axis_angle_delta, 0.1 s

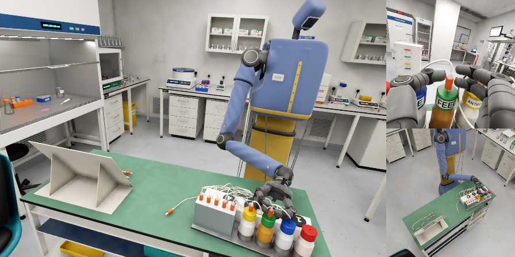R 915 15 179, 99 -17 1, -17 -98 13, 16, tips 0 -20 158, 15 19 160, -15 18 160. Base. Camera 1560 -61 718, -86 -32 -38, -37 93 6

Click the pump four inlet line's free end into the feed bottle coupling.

position: 0.0 0.0 0.0; rotation: 0.39 0.91 -0.12 0.1; gripper: 0.9; thumb: 0.0 0.3 0.0; index: 0.0 -0.5 0.0; middle: 0.0 -0.5 0.0
base: 0.0 0.0 0.0
